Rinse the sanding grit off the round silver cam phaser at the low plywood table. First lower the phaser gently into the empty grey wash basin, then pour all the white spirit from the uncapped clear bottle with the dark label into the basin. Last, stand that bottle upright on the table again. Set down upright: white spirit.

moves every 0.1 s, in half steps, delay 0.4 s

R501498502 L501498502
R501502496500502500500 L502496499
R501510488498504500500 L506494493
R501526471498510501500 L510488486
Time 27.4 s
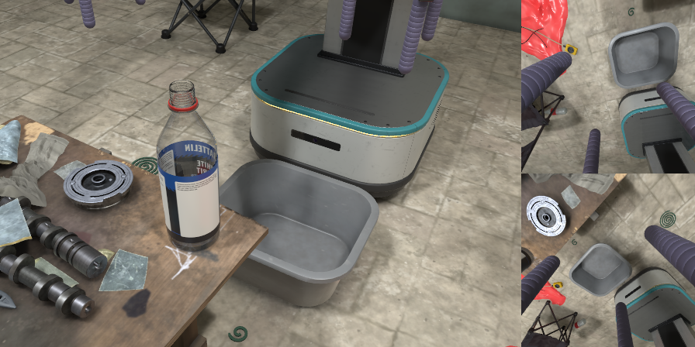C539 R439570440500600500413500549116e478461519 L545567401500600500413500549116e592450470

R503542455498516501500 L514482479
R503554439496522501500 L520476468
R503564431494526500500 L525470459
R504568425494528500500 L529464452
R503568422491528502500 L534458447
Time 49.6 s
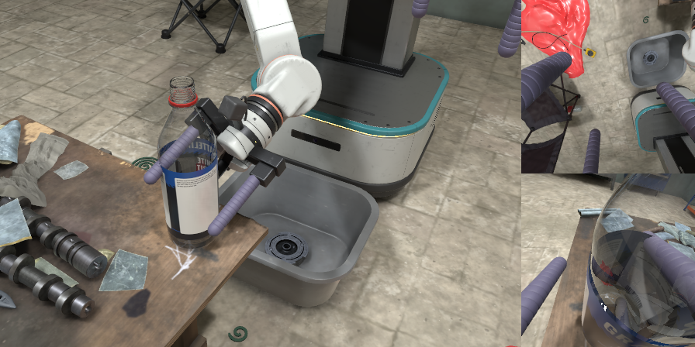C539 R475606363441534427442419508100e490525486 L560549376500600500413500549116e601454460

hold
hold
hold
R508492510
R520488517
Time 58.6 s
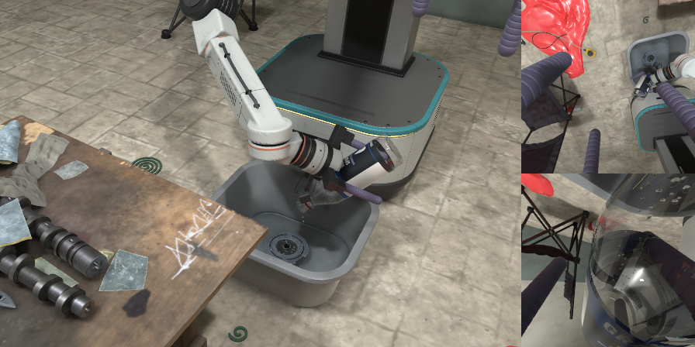C539 R566661444589545501460577549100e475597529 L560549376500600500413500549116e601454460

hold
hold
hold
hold
hold
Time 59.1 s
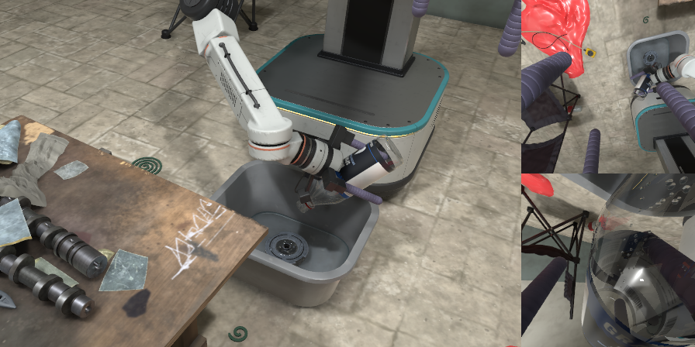C539 R566661444589545501460577549100e475597529 L560549376500600500413500549116e601454460

hold
hold
hold
hold
hold
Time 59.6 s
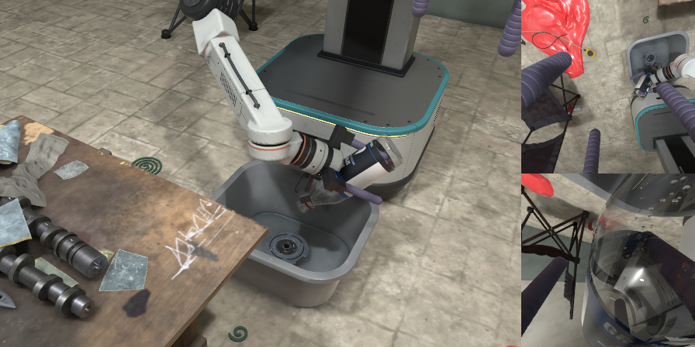C539 R566661444589546501460577549100e475597529 L560549376500600500413500549116e601454460

hold
hold
hold
hold
hold
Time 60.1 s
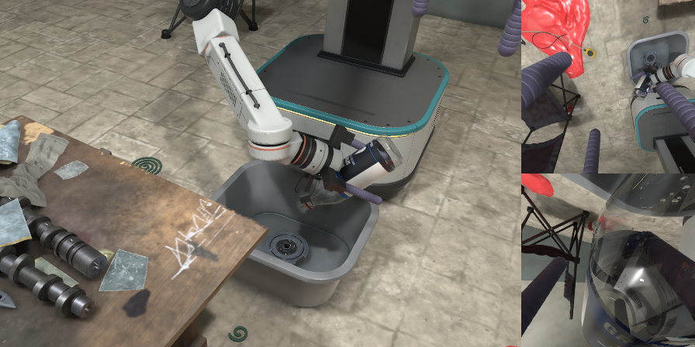C539 R566661444589546501460577549100e475597529 L560549376500600500413500549116e601454460

hold
hold
hold
hold
hold
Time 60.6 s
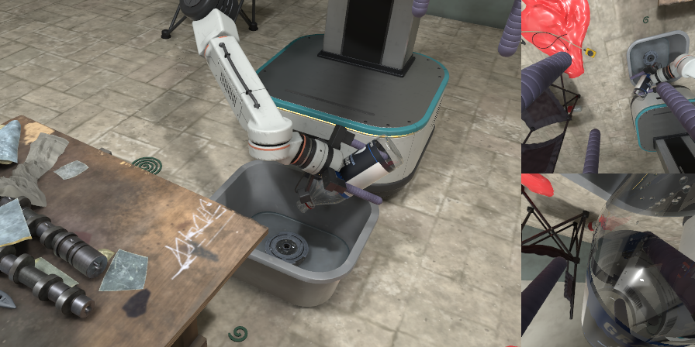C539 R566661444589546501460577549100e475597529 L560549376500600500413500549116e601454460

hold
hold
hold
hold
hold
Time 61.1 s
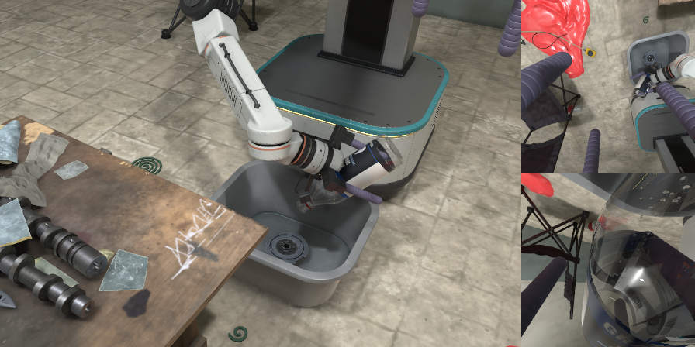C539 R566661444589546501460577550100e475597529 L560549376500600500413500549116e601454460

hold
hold
hold
hold
hold
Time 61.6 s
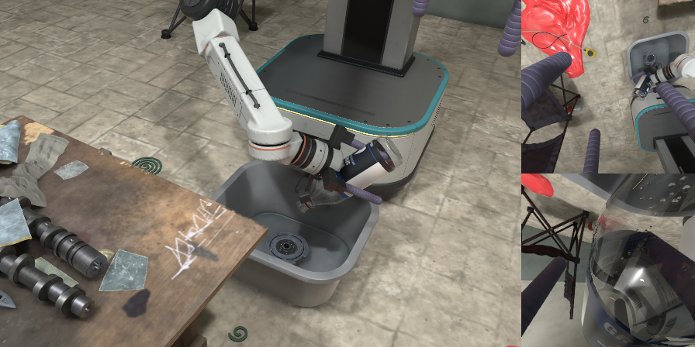C539 R566661444589546501460577550099e475597529 L560549376500600500413500549116e601454460

hold
hold
hold
hold
hold
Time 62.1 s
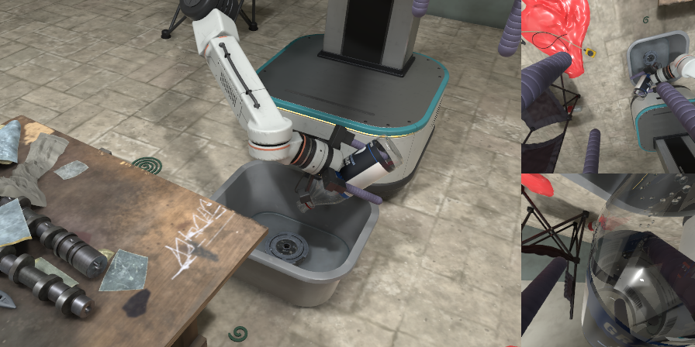C539 R566661444589546501460577550099e475597529 L560549376500600500413500549116e601454460

hold
hold
hold
hold
hold
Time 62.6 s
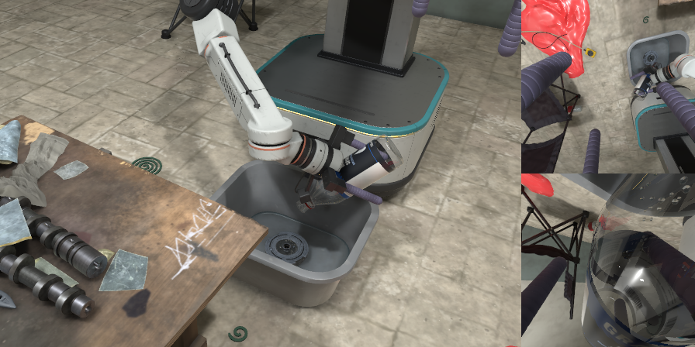C539 R566661444589546501460577549099e475597529 L560549376500600500413500549116e601454460

hold
R504500501499500504500
R510504500500500510500
R518510501500500516500
R525516500500500525500
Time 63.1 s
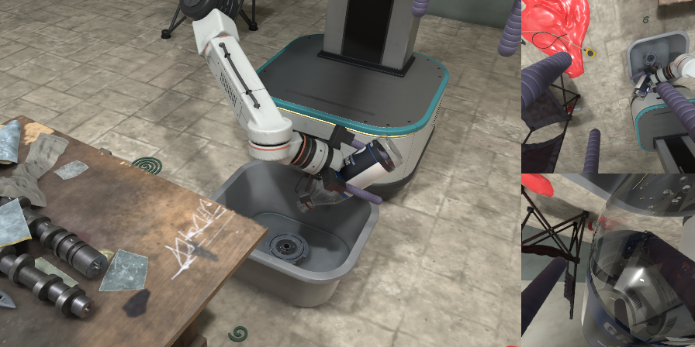C539 R566661444589546501460577549099e475597529 L560549376500600500413500549116e601454460

R529520501499500531500e507484473
R531518501498500534500e510480468
R529514501499500537500e511470457
R519508497499500539500e512464452
R503496488495496536500
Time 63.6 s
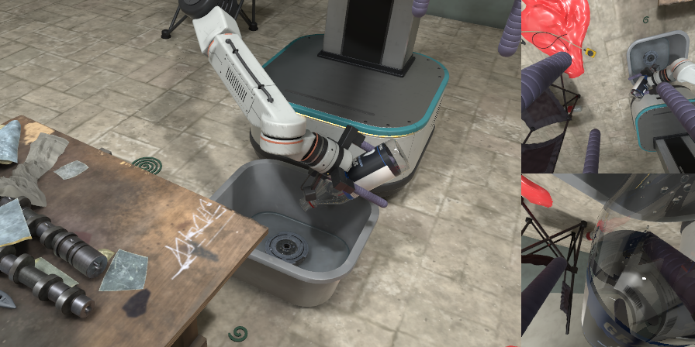C539 R570665444581559501449570550099e475594524 L560549376500600500413500549116e601454460

R484480480491494535500
R465462468487492534500
R451450459486490532500e487442460
R440440452486490532500e488442464
R438438451486490532500e490440467
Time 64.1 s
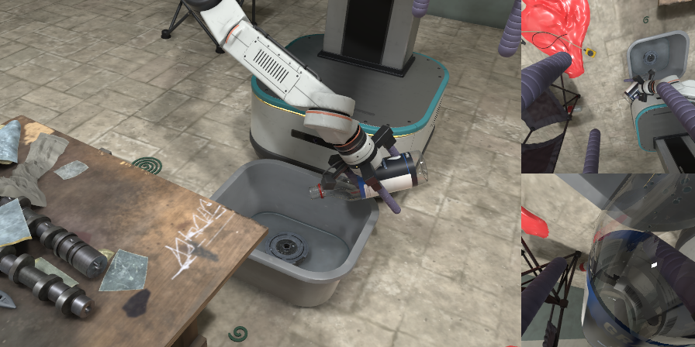C539 R575667443560580501429552548099e477587515 L560549376500600500413500549116e601454460

R435436449484488531500e490436467
R433434448484488531500e494438467
R431432446486488532500e497440472
R429432445486488532500e498442475
R429432445483488533500e499446479
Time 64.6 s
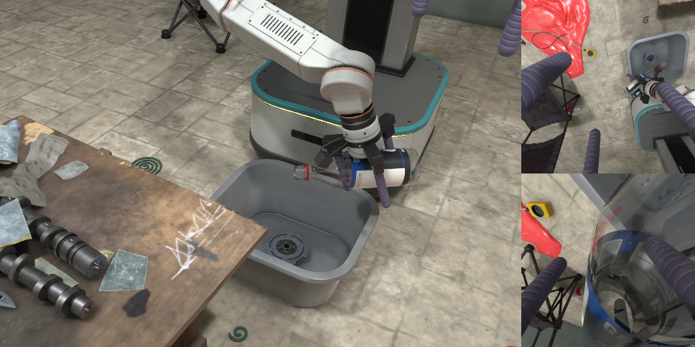C539 R561654432533594493412533535099e473570504 L560549376500600500413500549116e601454460

R429434445483490533500e501446482
R429432445484490531500e502448482
R428434443486488532500e501452488
R428436443486488532500e502460490
R429436445484490531500e502460490
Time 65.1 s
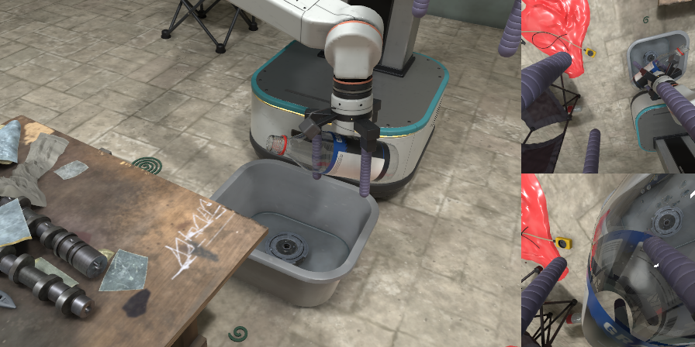C539 R540635415502598479402507520099e471551496 L560549376500600500413500549116e601454460

R431438446484490531500e504464491
R431438446483488533500e501468496
R433442448483488533500e503474495
R435444449484490531500e503476497
R438450449484490531500e502482499
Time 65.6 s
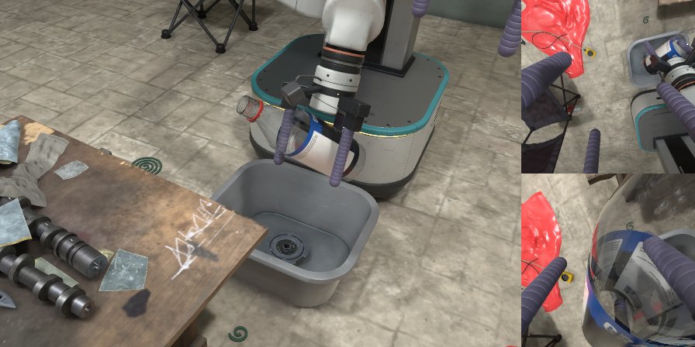C539 R520617399477591465403480511099e471538493 L560549376500600500413500549116e601454460

R438452451484488531500e503482497
R441458454484488531500e500488500
R443460455482488531500e503494497
R449468458483488533500e504494499
R450470461484488531500e505498497
